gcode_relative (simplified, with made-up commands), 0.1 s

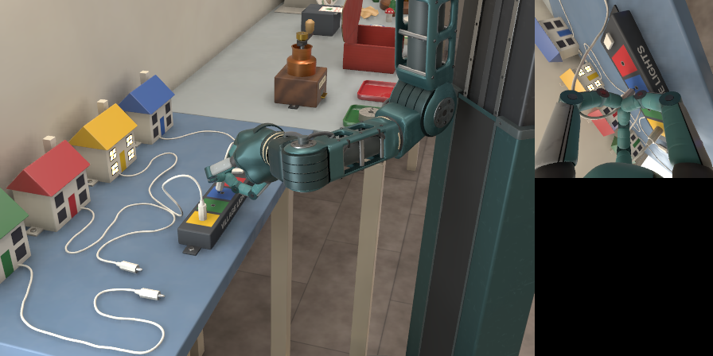R 349 -114 64, 47 -61 -64, 35 79 -51, 2, tips 0 -11 136, 4 2 132, -10 6 135. Base. Camera 544 856 606, -24 -84 -48, -96 28 0

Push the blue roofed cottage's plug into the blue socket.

G91 G1 X0.0 Y0.0 Z0.0 A0.0 B0.0 C0.0 S0.0
